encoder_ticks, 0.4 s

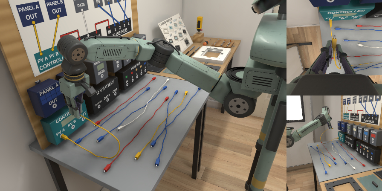R joints 0 115 -83 69 98 -102 75, 734 355 211, 24 -2 -97, -7 -100 1, 12. Torso joints 590. Base. Camera 174 795 648, 45 -73 -51, -87 -49 -6
2043,3360,1103,2835,3163,889,2899,12,590,0,0,2048

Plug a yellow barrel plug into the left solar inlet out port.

1978,3339,1070,2646,3115,911,2726,0,590,0,0,2048
